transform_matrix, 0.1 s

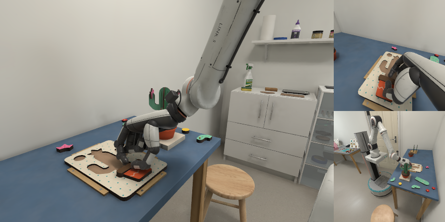R 576 135 20, -7 47 -88, 97 22 4, 5, tips 25 47 155, 25 83 158, 9 64 89, -15 61 80, -31 59 73. Base. Camera 178 367 319, 70 -66 -28, -68 -73 2
matrix: -0.216 0.974 -0.071 0.576 0.855 0.224 0.468 0.135 0.472 0.041 -0.881 0.020; gripper: 0.005; thumb: 0.025 0.047 0.155; index: 0.025 0.083 0.158; middle: 0.009 0.064 0.089; ring: -0.015 0.061 0.080; little: -0.031 0.059 0.073
base: 0.000 0.000 0.000

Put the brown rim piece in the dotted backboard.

matrix: -0.217 0.974 -0.070 0.575 0.855 0.224 0.468 0.135 0.472 0.041 -0.881 0.019; gripper: 0.008; thumb: 0.025 0.046 0.155; index: 0.025 0.084 0.158; middle: 0.009 0.065 0.089; ring: -0.015 0.060 0.079; little: -0.030 0.059 0.073
